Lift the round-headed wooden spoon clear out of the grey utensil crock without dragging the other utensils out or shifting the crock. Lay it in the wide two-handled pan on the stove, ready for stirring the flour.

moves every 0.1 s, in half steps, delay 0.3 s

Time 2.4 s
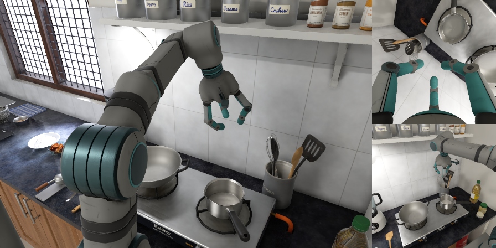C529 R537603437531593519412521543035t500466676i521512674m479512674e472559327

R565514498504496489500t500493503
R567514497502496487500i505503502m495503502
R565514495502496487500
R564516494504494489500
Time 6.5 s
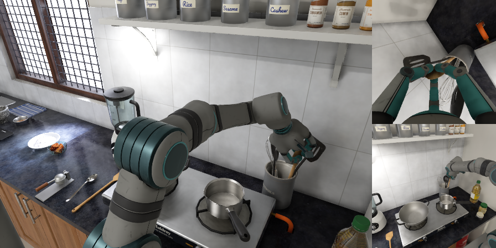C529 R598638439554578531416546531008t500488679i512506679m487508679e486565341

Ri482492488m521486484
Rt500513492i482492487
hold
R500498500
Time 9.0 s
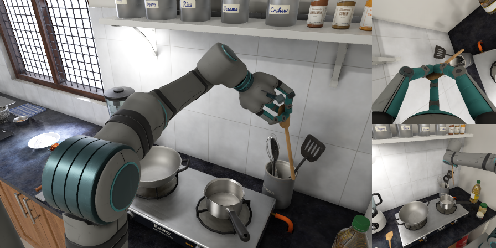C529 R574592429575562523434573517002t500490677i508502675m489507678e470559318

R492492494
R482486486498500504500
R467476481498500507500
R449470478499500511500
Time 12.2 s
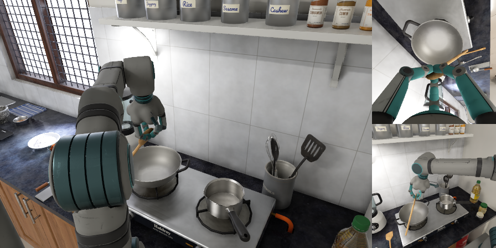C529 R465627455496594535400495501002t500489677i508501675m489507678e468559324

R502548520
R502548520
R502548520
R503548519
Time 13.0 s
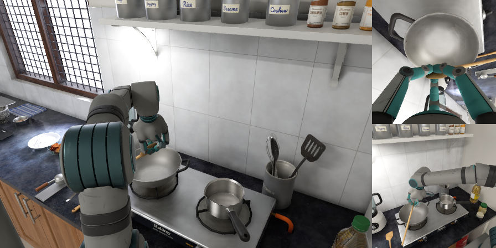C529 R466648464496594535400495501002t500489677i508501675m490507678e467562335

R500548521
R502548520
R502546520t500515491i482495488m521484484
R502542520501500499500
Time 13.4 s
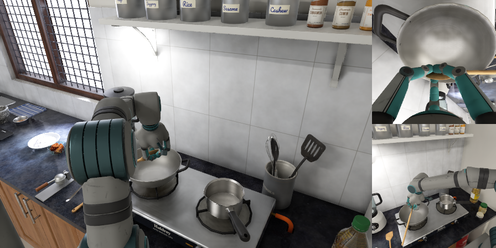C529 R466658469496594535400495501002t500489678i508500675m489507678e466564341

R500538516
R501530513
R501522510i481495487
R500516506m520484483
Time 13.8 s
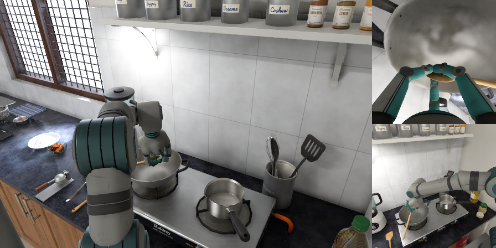C529 R466668473496594535400495501002t500489677i508500675m489507678e465566348

R500508503
hold
hold
hold
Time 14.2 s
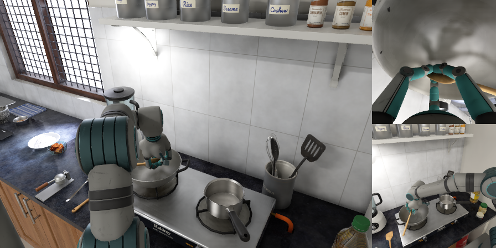C529 R466672474496594535400496501002t500489677i508500675m489507678e465567350

Rt500508496i490498494m511491493
Rt500501500i499500500m501500500
Rt500498500i502501500m498501500
Rt500496500i503502500m497501500
Rt500489500i509506501m491504499
Rt500488500i512510502m488506499
Rt500491501i510509503m492504501
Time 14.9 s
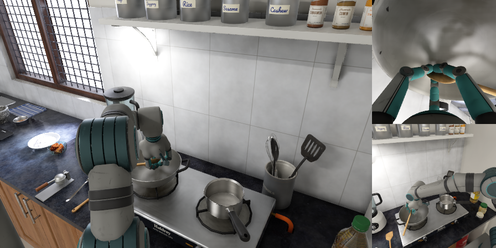C529 R466672475496594535400496501006t500487678i510502676m487509679e465567350

Rt500495501i506506502m496502501
hold
Ri501502501
R500496497
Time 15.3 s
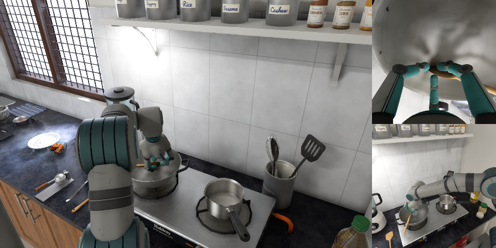C529 R466672475496594535400496501031t500475678i521511678m477514679e465567350

R500488494
R501476492
R501464489
R502452485t500488500i510506500m490505500
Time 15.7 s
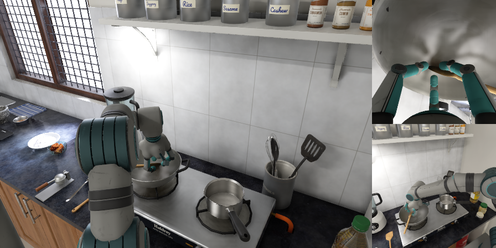C529 R466671474496594535400496501034t500474679i523513679m477514679e465567349

R503438482t500476500i521512500m480511500
R503424479t500469500i528516500m472516500
R501414480m479512500
R501412483
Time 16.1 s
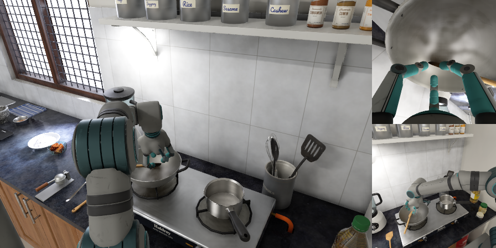C529 R466663471496593535400496501045t500467679i527516679m472516679e466564343

R501420486
R501438489
R502458493
R500476497
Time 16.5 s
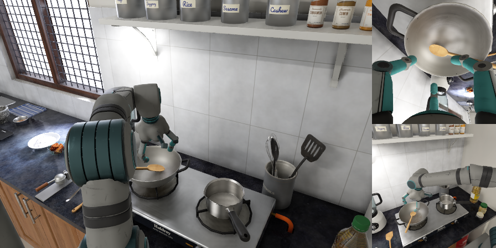C529 R467644467496593536400496501100t500440679i551530679m448530679e467562335

R500490500
hold
hold
hold
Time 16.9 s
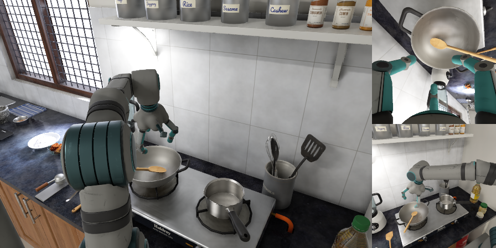C529 R467636466496593535400496501101t500440679i552530679m448530679e467561334

hold
hold
hold
hold
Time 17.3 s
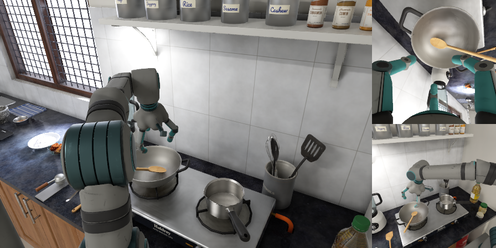C529 R467636466496594535400496501101t500440679i552530679m448530679e467561334

hold
hold
hold
hold
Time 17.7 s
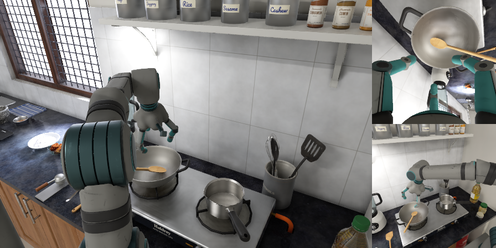C529 R467636466496594535400496501101t500440679i552530679m448530679e467561334

done
